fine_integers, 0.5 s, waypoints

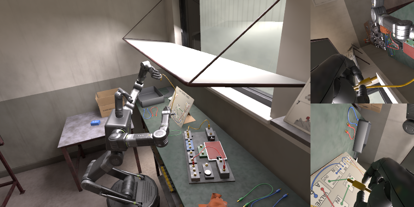R 484 219 169, 64 62 -45, -68 73 6, 7, tips 17 31 106, 18 63 108, 6 44 75, -10 40 66, -21 39 59. L 433 225 514, 89 -23 -40, 24 97 0, 1, tips 17 -36 106, 19 -57 108, 6 -46 63, -10 -44 55, -22 -42 50. Base. Camera 471 -1361 1025, -7 90 -42, 99 2 -13
48360,21866,16874,-7226,19489,5193,731,1711,3078,10633,1805,6257,10778,589,4361,7468,-960,4031,6563,-2108,3922,5950,43294,22506,51352,2441,19722,-1622,77,1731,-3555,10571,1881,-5699,10774,634,-4563,6253,-985,-4371,5517,-2192,-4202,5033,0,0,0

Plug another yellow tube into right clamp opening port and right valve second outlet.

47665,21099,16935,-7388,19971,5047,695,1811,3078,10633,1713,6324,10804,589,4361,7368,-962,4032,6565,-2064,3940,5960,43292,22512,51357,2438,19716,-1627,0,1911,-4525,10069,2036,-4804,10275,636,-4561,6262,-1008,-4316,5570,-2122,-4116,5125,1,1,3
